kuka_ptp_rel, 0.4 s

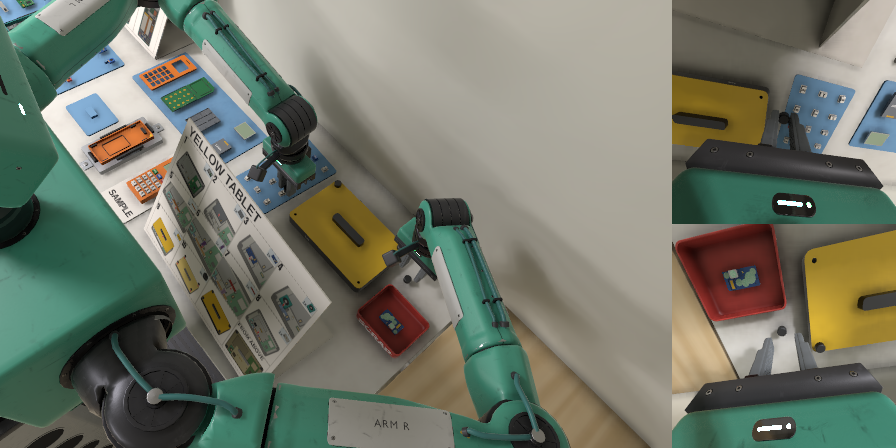R joints 87 50 -101 103 85 -77 55, 572 -263 60, 0 0 -100, 0 100 0, 32. L joints 93 24 -106 111 87 -75 87, 488 40 79, 0 0 -100, 0 100 0, 16. Torso joints 614. Base. Camera 113 -391 948, 40 30 -87, 74 -66 11

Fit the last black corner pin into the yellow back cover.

R: PTP_REL {A1 -1.07, A2 0.38, A3 -0.60, A4 -0.08, A5 -1.04, A6 1.24, A7 -0.18}
L: PTP_REL {A1 -1.54, A2 -5.21, A3 -0.10, A4 -2.56, A5 -0.96, A6 0.45, A7 3.00}
L: GRIP(0.0)
SET_torso({t1 1.2})
